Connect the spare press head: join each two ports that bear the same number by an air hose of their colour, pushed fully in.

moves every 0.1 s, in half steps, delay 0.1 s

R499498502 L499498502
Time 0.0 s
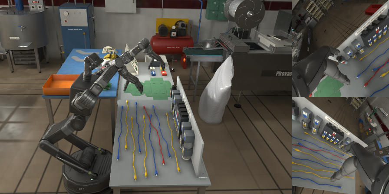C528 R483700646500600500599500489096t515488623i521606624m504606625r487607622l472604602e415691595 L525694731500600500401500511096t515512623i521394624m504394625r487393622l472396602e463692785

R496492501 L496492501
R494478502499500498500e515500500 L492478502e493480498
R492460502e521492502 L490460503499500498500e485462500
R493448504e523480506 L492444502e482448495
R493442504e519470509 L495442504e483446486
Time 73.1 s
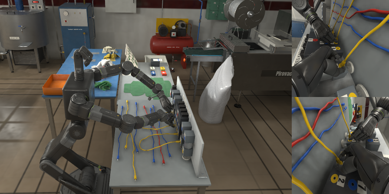C528 R559782660565576505492500600010t515530624i516565625m507544571r490541564l478540558e475727583 L558777701564576500500500600010t515471625i515435626m506456571r490459564l479461558e465699743

Rm499500502r500500502l500500501 Lm500500502r500500502l500500501
R496496498m499500502 L494498500m500500502r500500502l500500501
R482500499500504500500m500500502r500499501 L480502501500496500500
R468504501500506498500t500501500i500498500m500500503l501499501 L466504502500494498500t500499500i500502500m500501501e480502535
R464504500500506498500t500504499i500496499m500500501 L464502500500494496500t500494499i501506499m500501500
R472500499500506498500t500501500i500498500m500500501e503486484 L472500499500496496500t500499500i500502500m500501501
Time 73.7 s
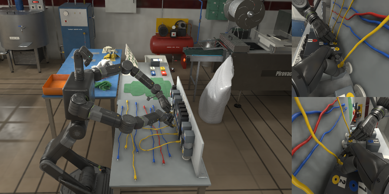C528 R555783660565576503494500600009t515530624i516564625m506543574r490540566l479539559e475726579 L554778701565576501497500600009t515470625i515436626m506456574r490459566l479461559e462699748

R484500497500504500500t500505499i500495499 L484500497
Rt500499501i500501501 L494500498500498500500
hold
Rt500500501i500499501 Lt500497500i501503500
Rt499505500i500495500 Lt500495500i501506500
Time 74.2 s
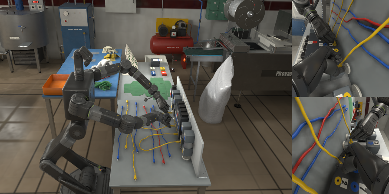C528 R553783660566575502497500600007t515531625i516562626m506543574r490540566l479539560e475725578 L551779702566575503495500600007t515469624i515438626m506457574r490459566l479461559e461699750

Rt500506500i501493500
R498496500t500506500i501493500 Lt499495500i500506500
Rt500506500i501494500 Lt499495500i500506500
Rt500506500i501493499 Lt500495500i501507499
Rt500507499i501492498 Lt500494500i501508499
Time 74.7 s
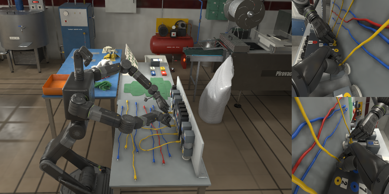C528 R553783660566575502497500600000t515537625i516555626m506543574r490540566l479539560e475725578 L551779701566575503496501600000t515463625i516444626m506457574r490459566l479461559e461698750

Ri501493498 L500498500t500492499i501504499
Rt501514495i502487495m500500499r500501498l500500499 Lt500494499i501506498
Rt501520493i503480493m500500497r500500497l500500497 Lt501488496i502513496m500500499r500500499l500500499
Rt502522491i504478491l501500497 Lt501482493i503519493m500500497r500500497l501500497
Ri503478491m500500497r500500497 Lt502478491i504522491
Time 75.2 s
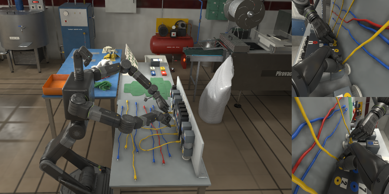C528 R553783660566575502497500600000t516538625i517554626m506544573r490540564l479539558e475725578 L551778701566575502496501600000t515462626i516445626m506457574r490459566l479461559e461698750

Rm500500497r500500497l501501497 Lm500500497r500500497
Rm500500497 Lm500500497r500500497l501500497
Rm500500497r500500497 Lm500500497
R502494498m500500497r499500497l500500498 L504496500m500500497r500500497
R508490496498498500500m500500497l500500498 L510492498502502500500m500500497r500500497l500500498
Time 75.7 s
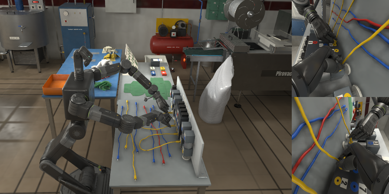C528 R553783660566575502497500600000t516538625i517553626m506544568r491540560l479540554e475725578 L551778701566575502496501600000t515461625i516445626m506457569r490460561l480461555e461698749

R518490495496496498500t501522492m500500497r500501498l500500498 L518492501506504498500m500500497
R526492493494494498500m500500497r500501498l500501498 L528490503508506496500m500500497r500499497l500499498
R534494492494494498500t500518494i502483494m500501498 L536492506508506496500t501485495i503516494
R540494492494494498500t499512496i500489496m500501500r499502500l500501500 L542492506508504496500t500489497i502511497m500499499r499498500l500498500
R538498494m500500502r500501502l500500502 L542494506m500499501r499499502l500499501
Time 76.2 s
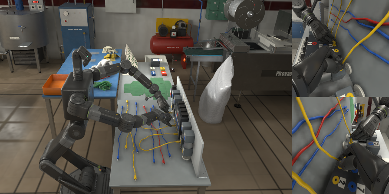C528 R554781660565576502492504600000t517538625i519553626m506544563r490541557l479541551e476725582 L552778701566575502501496600000t516461625i517446626m506457565r491459557l479460552e463698745

Rm500500504 L538496506m500500502l500500502e506508490
Rt499511497r500500503l500499502 Lm500500503r500501502e502512498
R528498493i502490497m500500503l501499502
hold
hold
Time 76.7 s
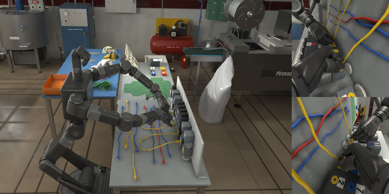C528 R555782660565576502491506599000t517538625i517553626m506544568r490542560l479540554e476725584 L553778701565576503502495600000t516461625i518446626m506456568r490459560l479460554e464699745

hold
Lm500500501r500500501l500500501
hold
hold
L530496505
L528496503
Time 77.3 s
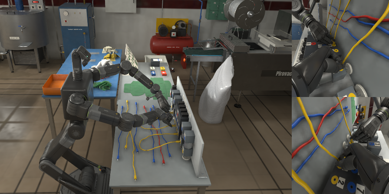C528 R555782660565576502491506599000t518537626i518553626m506544568r490542561l479540555e476725583 L554778701566576503502495600000t516461625i518446627m506456569r490459561l478460555e464699744

L530494505
hold
L532494507
L532496507
L532498505
Rt498513496i501489496 L532498503
Rt498514495i501488495m500500499 L534496504
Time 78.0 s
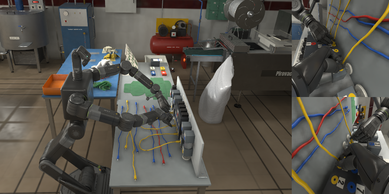C528 R555782660565576502491506599000t518537626i518553626m506544568r490542561l479540555e476725583 L554778701566575503502495600000t516461625i518446627m506456569r490459561l478460555e464700744

Rt498516495i501487495r500500499l500501499 L534494502
Rt497511496i500490496 L534492504
L534490506
L534492508
Rt498511497m500500501r500500501l500499501 L532494507
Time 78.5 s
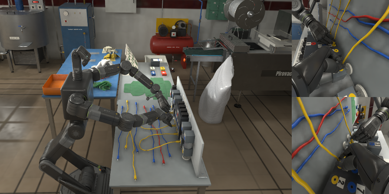C528 R555782660565576502491506599000t518538625i517553626m506544567r490542560l479541554e476725583 L554778701565576503502495600000t517461625i518445627m506456569r490459561l478460555e464699744

hold
L532496505
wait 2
R518496493504506496500 L520496505496494496500
R508498496508510496500 L506496504492490498500
R500498498510510498500e501486478 L500498502490490498500
R496498498508508500500 L498498500492492500500
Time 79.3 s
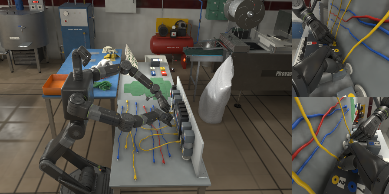C528 R555782660566575502494503600000t517539625i516553626m506544568r490542561l478540555e476724580 L553778701565576503498498600000t517461625i517445627m506456569r490459561l478460555e463699747

R496496498t498506498i501495499m500500502r500499501l501500501 L498498500t498495498i500507498m500500501r500500501l501500501
R498496498502502500500t498496499i500505500m500499504r500498503l501499502 Lt498504499i499497499m500500504r500501503l501501502
Rt498490499i499511499m500500505r500498504l501499503 L500498500500498498500t498510499i498489499m500500505r500501505l501502503
Rt498490499i499512499m500500504 Lt498510499i498486499
R498496498i499511497r500500502l500500502 Lt499509499i499488497m500500502r500500502l500500502
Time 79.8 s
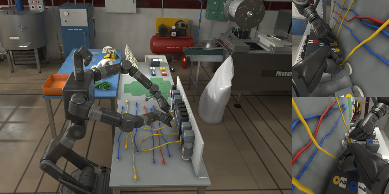C528 R555782660565576502497500600000t516535625i516557627m506543572r490540563l479539557e476723579 L553778701565576502495501600000t516465625i516443627m506456572r490460563l479461557e462699749

Ri499506499 Lt500504500i500494499r500500501
Rt500499500i500501500r500501501l500500501 Li500499500
Rl500500501 Li500502501l500500501
L498496498t500499500l500500501
L498496498
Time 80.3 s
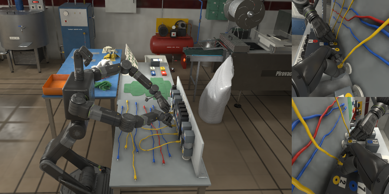C528 R555782660565576502497500600013t515527624i515566625m506544574r490540566l479539559e476723579 L553778701566575503495501600013t515473624i515433625m506456574r490460566l479461559e461699749

R498496498
R494492498 L496492498
R482476495498500500500 L484476501502500500500
R468458493496502500500 L470460505506498500500
R451446484494512500500 L451448516506490500500
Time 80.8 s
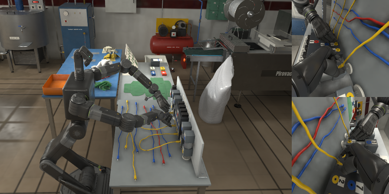C528 R552778659565576501497501600013t515527624i516566625m506544574r490540566l479539559e476720576 L551774702566575504494499600012t515472624i515434626m506456574r490460566l478461560e460695751

R439442475492522500500 L437444523506482500500
R443450473494526500500 L439452529506476500500
R457462478498524500500 L453466524504478498500
R469478481500522500500 L465480520502480498500
R473482483500520498500 L471484521500480498500e475486521
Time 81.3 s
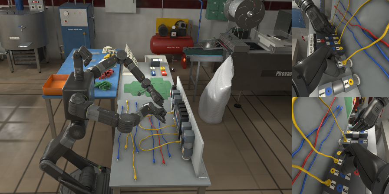C528 R540768653564575486516505599013t515527624i516566625m506544574r490540566l479539559e474717567 L538764708564574518477496597012t515472624i515434626m506456574r490460566l478461560e451679757

R467482478498524498500 L463484526502476500500e464496534
R455478472498532498500 L448484534502468500500e454514550
R449476468498540498500 L442482539502462500500e445530560
R449478466500542498500 L442484541500460500500e445544558
R451484466498542500500 L444490544500460500500e448550552
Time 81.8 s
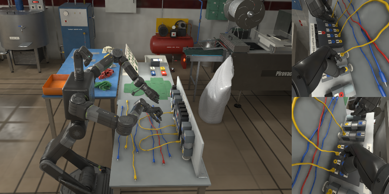C528 R530763646559574467544505590013t515527624i516566625m506544574r490540566l479539559e473718564 L526761718557574536451496587012t515472624i515434626m506456574r490460566l478461560e439684769

R452486464498542500500 L446492544502460500500e452550544
R450486464496542502500 L444490546504460502500e456544534
R446490462496540504500 L440494547504460504500e461534526
R444494459494540506500 L438496547506460506500e465524522
R442494457494540508500e505500512 L436496549506460508500e471510515
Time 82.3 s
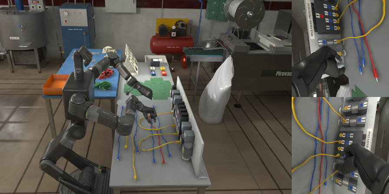C528 R516760636543574447572508569013t515527624i516566625m506544574r490540566l479539559e473719566 L511760730540574554425493565012t515472624i515434626m506456574r490460566l478461560e428694778

R438500457494540510500e505502518 L434502549505462512500e473510513
R438504457491540512500e505502516 L434506549507464514500e473516513
R436506457489538516500e507488516 L432508553507464516500
R434510455489538518500e510472510 L430510553509464518500
R434512455489536520500e510464506 L428514553509464520500
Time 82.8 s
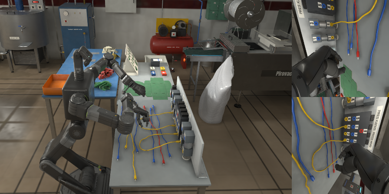C528 R500761625515573433589519540013t515527624i516566625m506544574r490540566l479539559e475717568 L493762745511574566410479538012t515472624i515434626m506456574r490460566l478461560e420697781

R432518453491534522500e508454504 L428516551509466522500
R430522453491534522500e506452504 L428522553507468522500
R430526449489536522500e504458502 L425526555507468520500
R428538449491538516500e502476502 L423538557507466514500e461528512
R424556449492538510500e502490502 L423552555508466506500
